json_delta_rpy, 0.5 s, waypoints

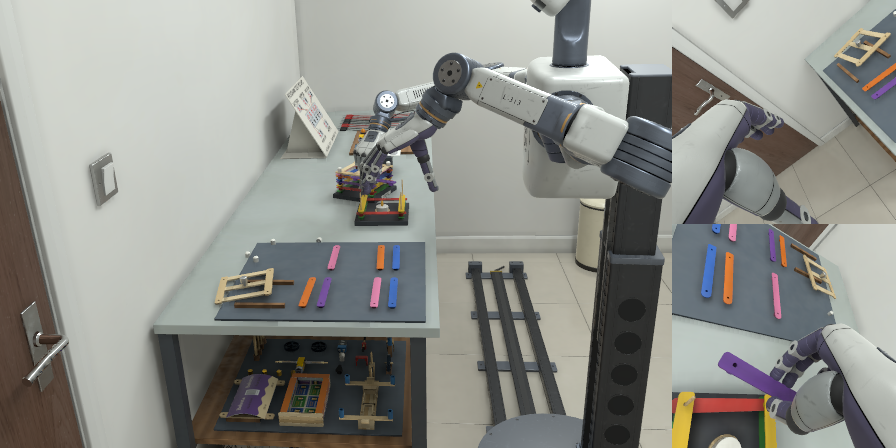R 535 -332 147, 0 0 -100, 37 93 0, 15, tips 15 31 124, 24 61 125, 6 62 125, -10 41 63, -22 39 57. L 374 388 368, 0 0 -100, -100 0 0, 96, tips 15 12 123, 21 -106 124, 4 -106 125, -13 -107 122, -28 -104 102. Base. Camera 236 1556 761, 20 -91 -37, -98 -20 -6

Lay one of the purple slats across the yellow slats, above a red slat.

{"right": {"position": {"x": -12.3, "y": -114.3, "z": -3.9}, "rotation": {"roll": 0.0, "pitch": 0.1, "yaw": 25.7}, "grip": 0.00, "thumb": {"thumb_x": 0.6, "thumb_y": 4.0, "thumb_z": -0.8}, "index": {"index_x": -0.3, "index_y": -1.9, "index_z": -0.6}, "middle": {"middle_x": 0.1, "middle_y": -1.1, "middle_z": -0.6}, "ring": {"ring_x": -0.2, "ring_y": -0.4, "ring_z": 0.3}, "little": {"little_x": 0.2, "little_y": 0.0, "little_z": -0.1}}, "left": {"position": {"x": 0.3, "y": 0.5, "z": -0.4}, "rotation": {"roll": 0.0, "pitch": 0.1, "yaw": 0.0}}, "base": {"forward": 0.0, "left": 0.1, "turn_left": 0.0}}
